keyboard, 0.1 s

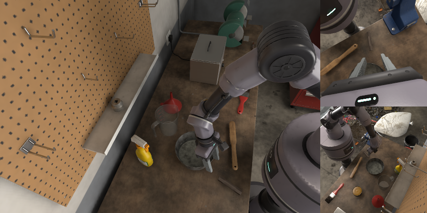R 130 816 329, 20 96 -21, -58 -5 -82, 52. Camera 965, -8 78 62, 99 11 0

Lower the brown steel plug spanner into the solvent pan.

> d12 f18 s7 k1 e1 l3
